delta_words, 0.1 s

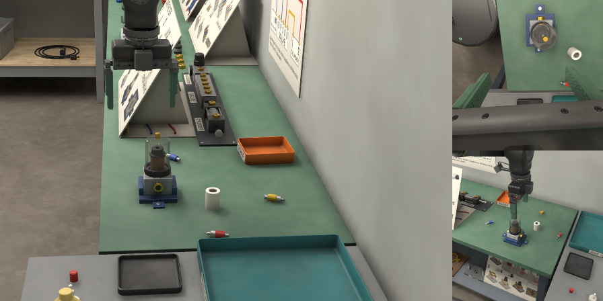R -145 526 1394, -1 100 -1, 98 1 20, 110. Base. Camera 752, 2 41 91, 100 -4 0

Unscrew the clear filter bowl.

R right 28 down 31 away 31 cw 10 B500500500
